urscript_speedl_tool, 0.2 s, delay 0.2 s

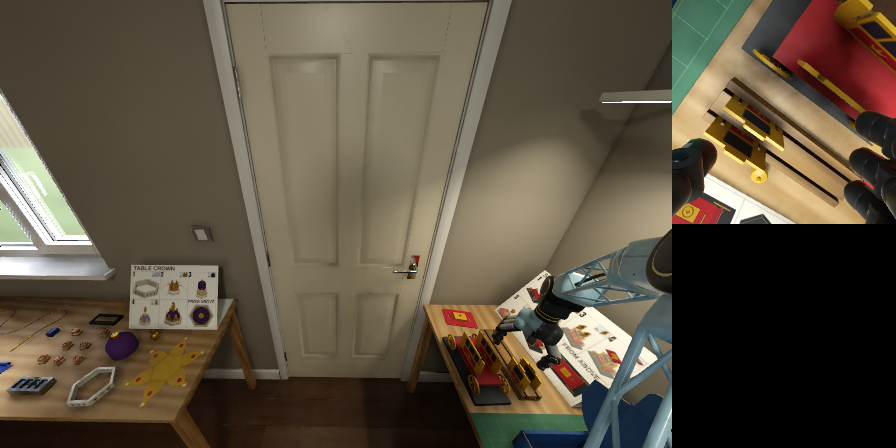R 650 759 490, -3 100 4, -58 -5 81, 101, tips 0 -63 176, 30 61 178, 0 61 178, -30 61 178. Base. Camera 940, 0 47 88, 100 0 0

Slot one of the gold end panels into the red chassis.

speedl(in_tool([-0.024, -0.030, 0.046, 0.02, 0.00, 0.70]), a=5)
rq_move(84)
set_thumb([0.000, 0.000, 0.000])
set_index([0.000, 0.000, 0.000])
set_middle([0.000, 0.000, 0.000])
set_ring([0.000, 0.000, 0.000])
set_base([0.000, 0.000, 0.00])
